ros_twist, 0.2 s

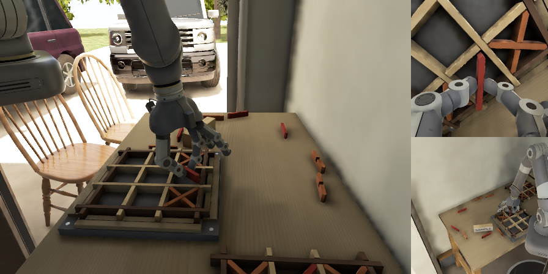R 342 -306 67, 11 -6 -99, 99 10 10, 6, tips 0 -15 176, 30 109 169, 0 14 178, -30 108 169. Base. Camera 92 -755 396, 51 74 -44, 82 -58 -3

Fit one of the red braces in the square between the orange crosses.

twist: {linear: {x: -0.002, y: 0.012, z: -0.008}, angular: {x: 0.00, y: 0.00, z: 0.00}}
gripper: {position: 0.000}
thumb: {thumb_x: 0.000, thumb_y: 0.000, thumb_z: 0.000}
index: {index_x: 0.000, index_y: 0.000, index_z: 0.000}
middle: {middle_x: 0.000, middle_y: 0.000, middle_z: 0.000}
ring: {ring_x: 0.000, ring_y: 0.000, ring_z: 0.000}
cmd_vel: {linear: {x: 0.000, y: 0.000}, angular: {z: 0.00}}
